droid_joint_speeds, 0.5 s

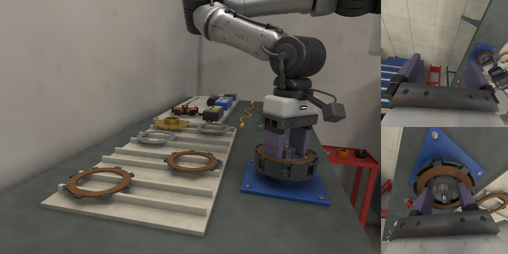R joints 52 81 -82 131 65 -73 9, 319 -370 70, 0 0 -100, 71 -71 1, 55. L joints 98 10 -82 98 100 -98 89, 446 -50 342, 0 0 -100, 0 -100 0, 94. Torso joints 306. Base. Camera 851 -408 249, -92 -27 -27, -29 96 2

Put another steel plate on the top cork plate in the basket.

[-0.01, 0.00, 0.00, 0.00, 0.00, 0.00, 0.00, 0.55, 0.00, 0.00, 0.00, 0.00, 0.00, 0.00, 0.00, 0.00, 0.000, 0.000, 0.000, 0.000]
